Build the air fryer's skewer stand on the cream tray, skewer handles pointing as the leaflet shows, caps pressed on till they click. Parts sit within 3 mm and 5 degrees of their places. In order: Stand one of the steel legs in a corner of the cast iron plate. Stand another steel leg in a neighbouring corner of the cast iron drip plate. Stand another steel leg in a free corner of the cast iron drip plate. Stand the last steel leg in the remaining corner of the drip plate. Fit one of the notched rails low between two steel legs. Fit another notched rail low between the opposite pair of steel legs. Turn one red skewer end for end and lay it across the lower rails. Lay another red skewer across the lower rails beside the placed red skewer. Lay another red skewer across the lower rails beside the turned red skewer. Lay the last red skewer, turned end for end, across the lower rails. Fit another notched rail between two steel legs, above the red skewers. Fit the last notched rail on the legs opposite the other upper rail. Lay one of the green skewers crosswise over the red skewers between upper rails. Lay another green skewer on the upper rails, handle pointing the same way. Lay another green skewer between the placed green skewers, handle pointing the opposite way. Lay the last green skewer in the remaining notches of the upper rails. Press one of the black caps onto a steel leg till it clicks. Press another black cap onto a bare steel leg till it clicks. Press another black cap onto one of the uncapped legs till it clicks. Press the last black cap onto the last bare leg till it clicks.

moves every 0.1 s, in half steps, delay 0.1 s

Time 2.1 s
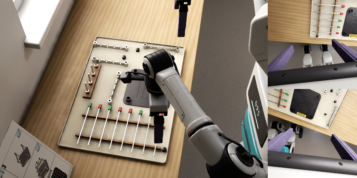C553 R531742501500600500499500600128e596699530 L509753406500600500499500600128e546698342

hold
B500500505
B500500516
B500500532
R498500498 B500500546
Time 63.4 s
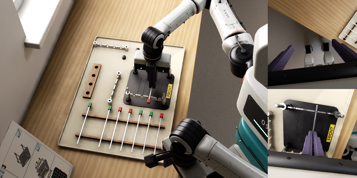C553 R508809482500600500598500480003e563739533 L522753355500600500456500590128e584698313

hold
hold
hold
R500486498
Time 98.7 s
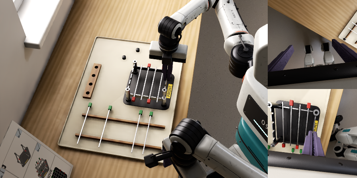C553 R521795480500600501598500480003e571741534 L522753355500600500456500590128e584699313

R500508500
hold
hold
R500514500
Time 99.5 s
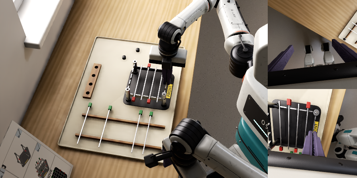C553 R521802480500600501598500480003e572740534 L522753355500600500456500590128e584699313

hold
hold
hold
R500500500500500500517
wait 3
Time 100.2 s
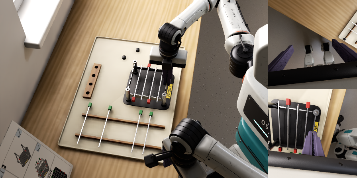C553 R521802480500600501598500480003e573740534 L522753355500600500456500590128e584698313

hold
hold
R498486498
R498460498
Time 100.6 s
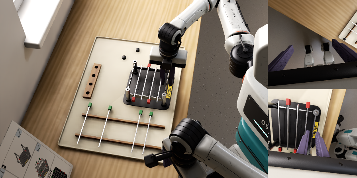C553 R521799479500600500598500480020e572740534 L522753355500600500456500590128e584699313

R494446485
R485448462
R472464432500500498500
R460486404
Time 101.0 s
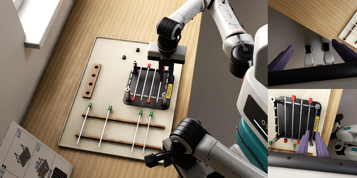C553 R518790471500600500598500480020e558742531 L522753355500600500456500590128e584698313

R454506387
R452520381
R454538383e387522417
R456560388e410522416
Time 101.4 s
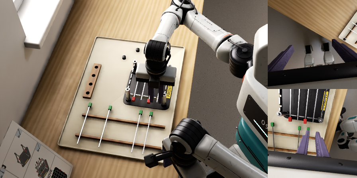C553 R506796443501600501598499480020e529746514 L522753355500600500456500590128e584698313

R461572406
R472580436498500502500
R484568466
R494548487
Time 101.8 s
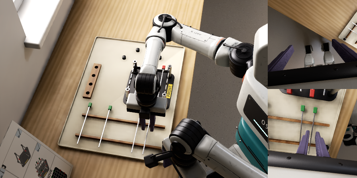C553 R501810431501600501598499480020e518752502 L522754355500600500456500590128e584698313

R498530498
R500520502
R500514502
hold
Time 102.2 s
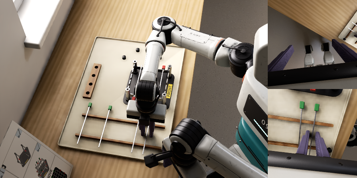C553 R501815430500600500598500480020e519754503 L522753355500600500456500590128e584698313

hold
hold
R500500500500500500480
hold
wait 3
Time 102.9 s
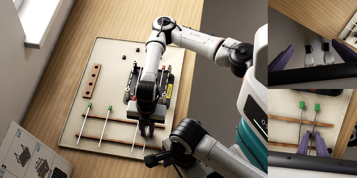C553 R501815430500600500598500480003e519754503 L522753355500600500456500590128e584698313

hold
R500490500
R500472500
R500454500
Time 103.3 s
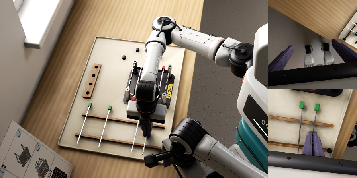C553 R501814430500600500598500480003e519753503 L522753355500600500456500590128e584698313

R500440500
R500440500
R500448500
R500466500
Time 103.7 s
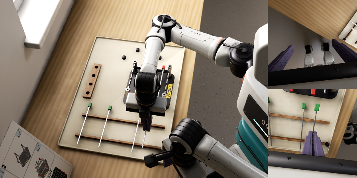C553 R501800430500600500598500480003e518750502 L522753355500600500456500590128e584698313

R500486500
hold
R500500500
hold
R500492502500502500500
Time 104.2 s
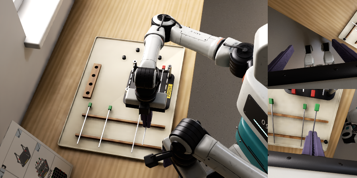C553 R501798430500600500598500480003e517749501 L522753355500600500456500590128e584698313

R501478506500504500500
R501460522500518500500
R504442547500538500500
R505436571500556500500
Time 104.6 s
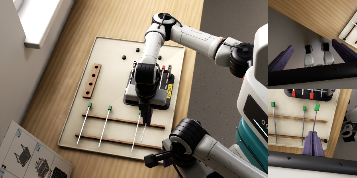C553 R501790436500600500594500465003e520746505 L522754355500600500456500590128e584698313

R507442590502570500500
R508460600502580498500
R509480602500582498500
R509494602500580500500
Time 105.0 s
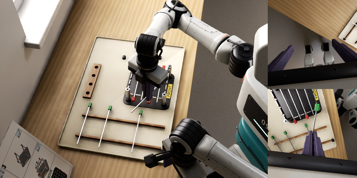C553 R503781454500600499565499424003e534743519 L522754355500600500456500590128e584698313

R507500602502580500500
R508512600502580498500e583498547
R506528596502578498500e584502541
R506538579502564500500e575502529
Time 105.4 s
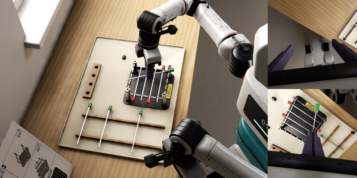C553 R505782476500600499509499400003e553743530 L522754355500600500456500590128e584699313

R503538555502542500500
R502528531502524500500
R501512512
hold
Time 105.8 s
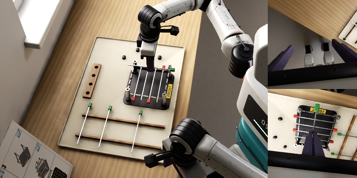C553 R506789487500600500480500402003e562743532 L522753355500600500456500590128e584699313

hold
R500514500
R500532500
R500544500
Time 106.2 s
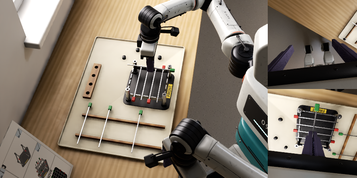C553 R506793487500600501480501402003e563742533 L522753355500600500456500590128e584699313

R500548498
R500542498
R500530500
R500520500
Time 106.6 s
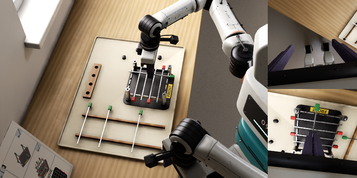C553 R506801487500600500480501402003e564742533 L522753355500600500456500590128e584698313

R500512500
hold
hold
hold
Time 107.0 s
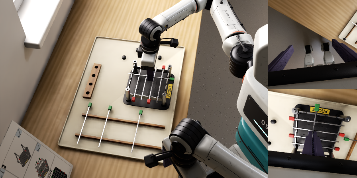C553 R506803487500600500480500402003e565741533 L522753355500600500456500590128e584699313

R500500500500500500517
hold
hold
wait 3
R500488500
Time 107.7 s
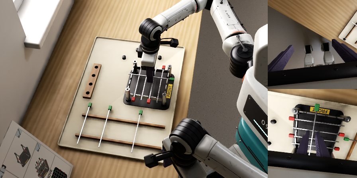C553 R506803487500600500480500402020e565741533 L522753355500600500456500590128e584699313

R498464498
R496458487500490500500
R492474469500472500500
R485490444500454500500
